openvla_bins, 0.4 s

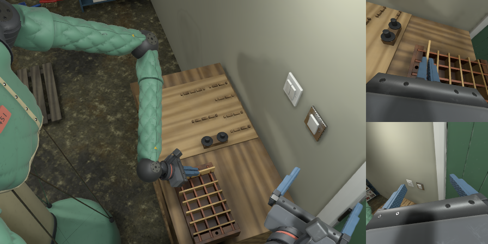R 261 129 637, 63 -55 54, 77 47 -42, 110. L 46 190 1316, 78 12 61, 31 77 -55, 4. Camera 1285, 0 -58 -81

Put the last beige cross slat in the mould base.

128 128 128 128 128 128 255 129 130 131 128 127 127 1
